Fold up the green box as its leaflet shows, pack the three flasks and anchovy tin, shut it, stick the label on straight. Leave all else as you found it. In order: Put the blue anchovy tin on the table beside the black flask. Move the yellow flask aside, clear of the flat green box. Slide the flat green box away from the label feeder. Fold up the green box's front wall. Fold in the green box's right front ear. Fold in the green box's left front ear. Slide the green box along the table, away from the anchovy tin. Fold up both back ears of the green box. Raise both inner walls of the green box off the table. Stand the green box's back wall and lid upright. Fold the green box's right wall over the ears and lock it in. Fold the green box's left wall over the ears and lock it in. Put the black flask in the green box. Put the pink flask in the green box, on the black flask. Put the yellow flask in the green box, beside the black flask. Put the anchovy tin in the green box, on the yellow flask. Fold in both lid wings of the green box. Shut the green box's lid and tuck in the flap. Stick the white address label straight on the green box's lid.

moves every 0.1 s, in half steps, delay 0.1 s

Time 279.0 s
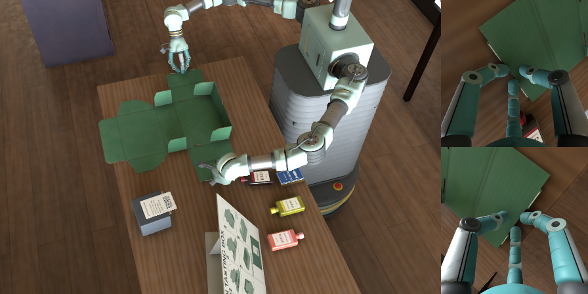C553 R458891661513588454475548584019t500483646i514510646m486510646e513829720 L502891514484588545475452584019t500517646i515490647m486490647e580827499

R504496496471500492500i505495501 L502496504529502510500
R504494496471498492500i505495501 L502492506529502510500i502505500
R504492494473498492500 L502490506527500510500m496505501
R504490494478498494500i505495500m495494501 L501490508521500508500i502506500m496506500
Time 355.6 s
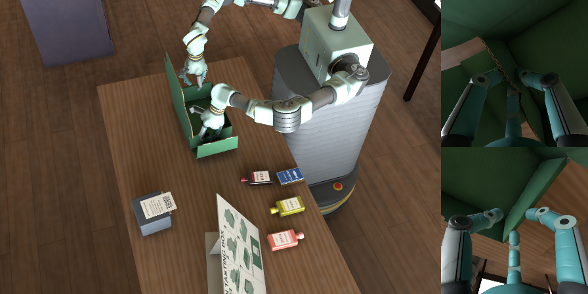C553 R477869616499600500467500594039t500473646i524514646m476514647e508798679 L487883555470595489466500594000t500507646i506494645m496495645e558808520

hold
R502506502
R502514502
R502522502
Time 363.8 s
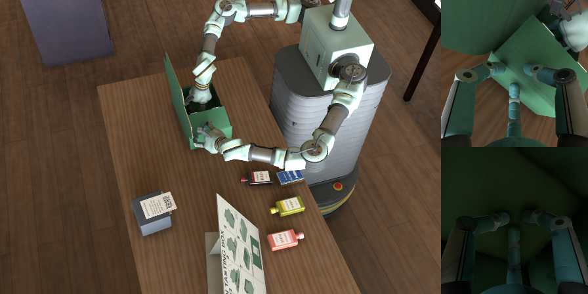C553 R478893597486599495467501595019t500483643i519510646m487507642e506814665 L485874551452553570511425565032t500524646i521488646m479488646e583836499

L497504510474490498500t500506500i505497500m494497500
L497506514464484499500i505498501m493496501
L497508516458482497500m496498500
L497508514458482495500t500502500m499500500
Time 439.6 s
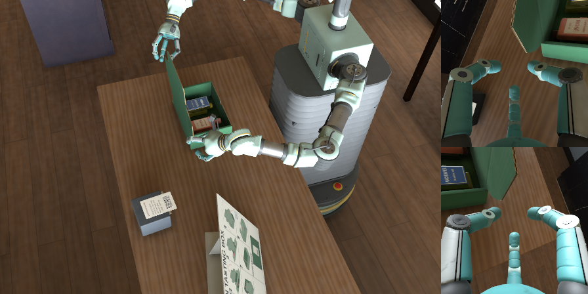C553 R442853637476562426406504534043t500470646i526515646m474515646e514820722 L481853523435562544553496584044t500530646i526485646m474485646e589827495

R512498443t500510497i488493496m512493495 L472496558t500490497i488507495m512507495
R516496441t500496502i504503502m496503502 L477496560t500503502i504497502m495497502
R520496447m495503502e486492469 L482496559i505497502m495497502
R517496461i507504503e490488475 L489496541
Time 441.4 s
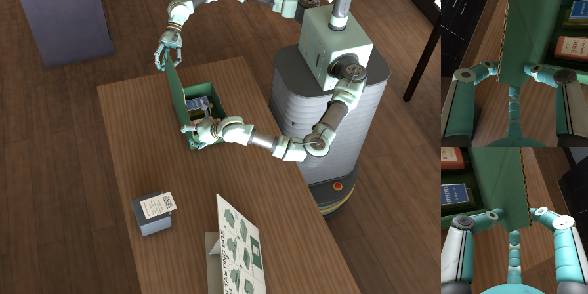C553 R445853624476562426406504534034t500476647i522513647m478513646e511818716 L475853536435562544553496584034t500524647i522487647m478487646e582827498

Rt500506500i496497500m504498500 L508496503t500494500i496502500m504502500
R506498502t500506500i496498500m504498500 Lt500494500i496502500m504502500
R506498502t500501499i495498500m504497500 L506498502t500500499i496503500m504503500
R506498502i495498500m499500500 L506498504i496503500m505504499
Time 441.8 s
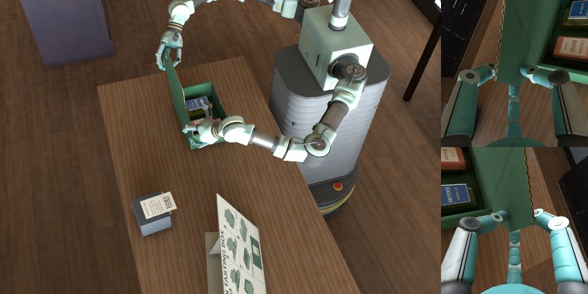C553 R445853624476562426406504534023t500482647i517509647m482511647e512818717 L476853536435562544553496584024t500518647i517490647m482488647e583827498

R508498503i495497500 L508498505i496503500m505504499
R508496503i495497500 Lt500501500i496502500m505504499
R508496503i495497500 L508496503i496502500m504504500
R508496503i495497500 Li495502500m504504500
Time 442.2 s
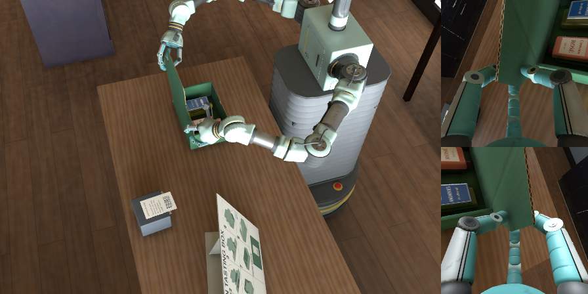C553 R446853625476562426406504534020t500481646i512507647m481511647e512818717 L476853537435562544553496584019t500520646i513493647m486490647e583827498

Rt500499501i495497500m500499500 L508496503i495503500m505504500
R508498503i495497500 Li495503500m505504499
Rt500501500i497498498m503498499 Li495503500m506504499
Rt500507497i493496495m509495496 Li495503500m506505499
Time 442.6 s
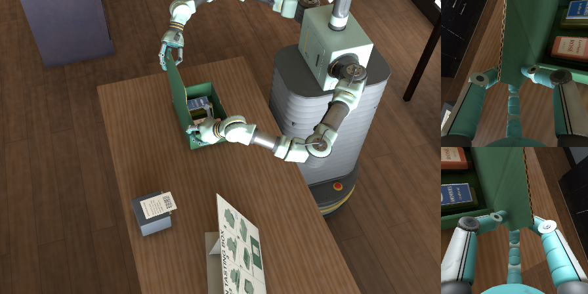C553 R447853625476562426406504534017t500481647i507504647m481511647e512818718 L477853537435562544553496584012t500520647i508495647m489493648e584827497

Rt500511495i489493491m514492493
Ri491494494m512493495 Lt500497499i497502498m504503497
Rt500509496i492495495m507494496 Lt500493497i492504494m508506494
Rt500510496i491494494m503495498 Lt500489495i487507490m513508490
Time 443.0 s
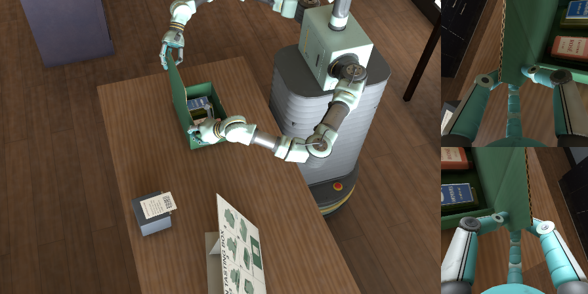C553 R447853625476562426406504534005t500484645i502501644m490508643e512818718 L477853537435562544553496584008t500520647i506498648m492495648e584827497

R502496502500500500500 Lt500489496i487506491m514509491
Rm502494498 Lt500490496
hold
hold
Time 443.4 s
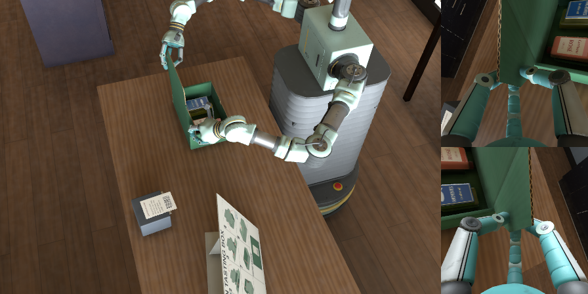C553 R447853625476563426406504533004t500484646i502501644m490508644e512818718 L477853537435562544554496584003t500517646i504501645m494495646e584827497

Ri492493494
R510496503504504500500t500512494i490491492m504493497 L510496507496494496500t500490495i486505491m515509490
R524494504510512499500m505493497 L523494516493488491500t500489495i485506491
R540494503516520497500 L534494525489480487500m515510490
R550494502518524495500t501512494i490491492 L540494531489476485500m515510489
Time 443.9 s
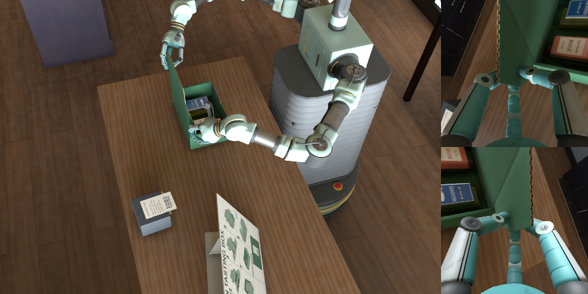C553 R448853625475564427406504535004t500485646i502501644m490507644e512817719 L478853538435564542552497585002t500516645i504501645m494496646e584826497

R554494496517524493500 L539494537491476485500m516510489
R553494490513524491500t501511495i491491492m509494494 L535494541497476486500i485506490
R551494484507526486500 L529494544503474486500
R548494477501530484500 L523494548509472487500
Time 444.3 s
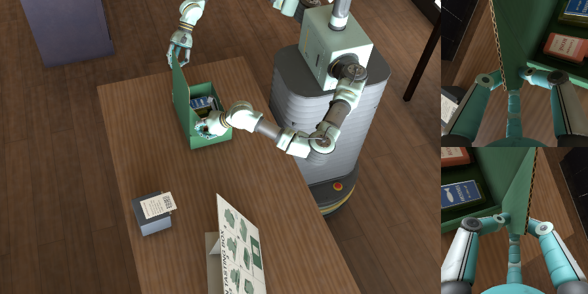C553 R455853625469571437412503547002t500486645i500501643m490506644e514809721 L484853542436571530540498591001t500514645i503500645m494496646e585822496

R542494475493532483500 L519494548515468489500
R538496473489536481500t501509495i493491494 L515496547521464492500
R534496472483538481500 L511496543525462494500
R530496470481538481500t501509495i491493493 L507498543526462496500
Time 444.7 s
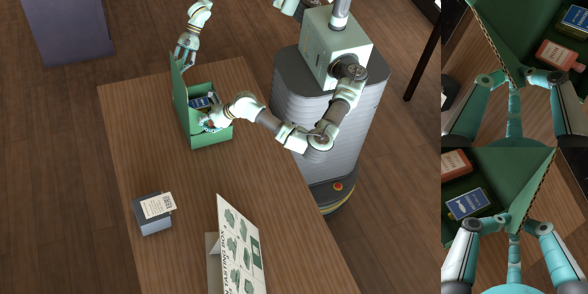C553 R461853622464573442423512563002t500487645i500501643m490506643e514805719 L487853548436573523521488597001t500515645i502500645m493496646e583820498

R526496470479538482500t501510495 L503498540528462500500t500490495
R522498470477538484500t501510495i491493493 L499498540528464502500
R520498467475538486500t500509495 L497498540528464504500
R518498467473538486500e489516483 L495500540528464504500
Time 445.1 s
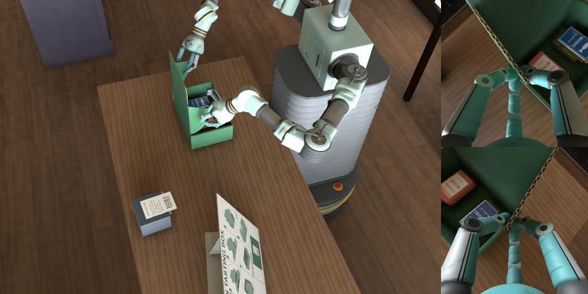C553 R464853618459571443437524574003t500486645i499502643m489506644e514806718 L487853553432571520503476597002t500516646i502499645m493496647e582822499

R514498471477532488500 L495500536526470506500
hold
L499498518510492503500
R507498492
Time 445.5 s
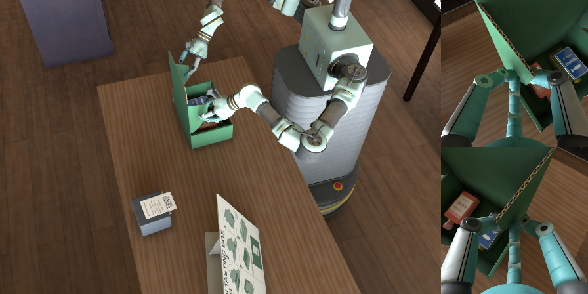C553 R466853614453567443454537581005t500485646i499503643m489507644e513808716 L486853557427567516486464592003t500516646i502497645m492496647e579825500

hold
hold
R514508499492496505500t500513493i489490491m513492492 L511508513503506508500t500487493i483511488m521512486
R524516504487492511500t500516491i486488488m516490489 L519518513505508516500t500483491i480513484m524514482
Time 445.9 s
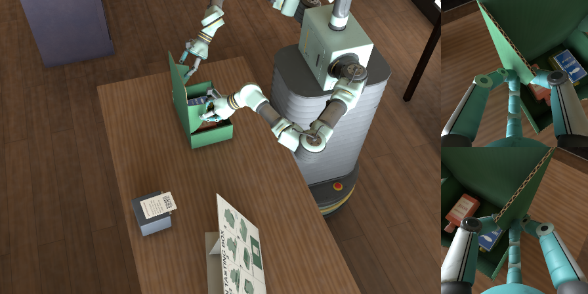C553 R466853614452567443456537581005t500485646i499503643m489507644e512808716 L486853557427566515484463591003t500516646i502497645m492496647e579825500

R531526508481490515500t500517491i485488487m517490489 L529526516506510523500t500483490i479514483m525514481
R533530509481488517500 L531530516506512525500
R533534509479486514500i485487487 L531534518506514525500
R532538506481484515500 L529538518504516524500e545552483
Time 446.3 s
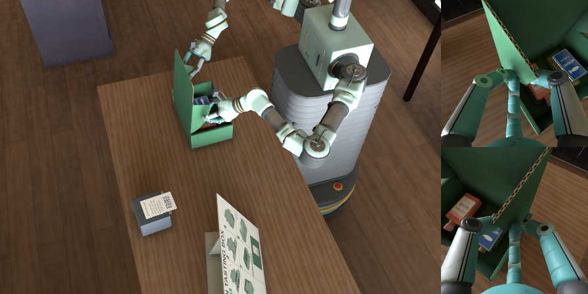C553 R469856615449559438451539578005t500485646i499504642m489507644e514814721 L489855558421559517490460591003t500516646i502497645m493495647e584830498

R529540508483480515500 L527542514502522522500e547548485
R527542510487476517500 L525544512501526520500
R523544512493472518500 L523544508497530516500
R517542513497472518500 L520542505493530514500
